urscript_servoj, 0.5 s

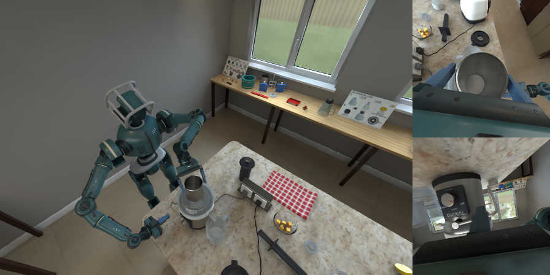R joints 75 53 -102 73 -9 64 -111, 503 -189 118, 0 96 -29, -100 0 0, 0. L joints 117 15 -97 82 -98 65 -126, 594 -28 371, 65 -23 -73, -34 -94 0, 110. Torso joints 498. Base. Camera 973 -314 1161, -51 51 -69, 73 68 -3
servoj([1.3108, 0.9316, -1.7773, 1.2737, -0.1616, 1.1211, -1.9328]) # right
rq_move(255) # right
servoj([2.0349, 0.2532, -1.7008, 1.4307, -1.7115, 1.1270, -2.2062]) # left
rq_move(0) # left
set_torso([0.498])
set_base([0.000, 0.000, 0.0000])

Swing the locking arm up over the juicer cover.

servoj([1.3099, 0.9301, -1.7772, 1.2708, -0.1612, 1.1221, -1.9336]) # right
servoj([2.1470, 0.3232, -1.6587, 1.5422, -1.6271, 1.2129, -2.1831]) # left
set_base([0.000, 0.000, -0.0001])
